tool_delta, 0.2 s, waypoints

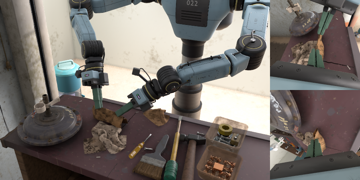R -135 578 846, 12 80 -59, 40 50 77, 2. L -55 576 800, -79 62 -2, 36 48 80, 2. Camera 635, 0 52 86, 100 1 0

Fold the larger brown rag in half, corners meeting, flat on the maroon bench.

R500517500499499498498 L500519498501499499498
